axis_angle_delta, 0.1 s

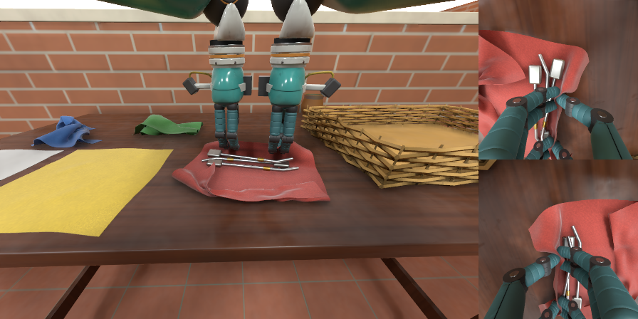R 502 -81 40, 9 -2 -100, -98 16 -9, 0, tips 0 -6 143, 12 6 144, -12 7 145. L 522 17 41, 9 -2 -100, 98 -16 10, 0, tips 0 6 143, 12 -6 145, -12 -7 145. Base. Head 0 29. Camera 192 0 178, 88 0 -48, 0 -100 0

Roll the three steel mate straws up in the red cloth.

right position: -0.9 0.1 0.2; rotation: -0.13 -0.99 -0.01 3.8; gripper: 0.0; thumb: 0.0 0.7 -0.3; index: 0.0 -0.5 -0.2; middle: 0.0 -0.5 -0.2
left position: -0.9 0.2 0.2; rotation: -0.13 -0.99 -0.02 3.8; thumb: 0.0 -0.7 -0.3; index: 0.0 0.5 -0.2; middle: 0.0 0.5 -0.3
base: 0.0 0.0 0.0
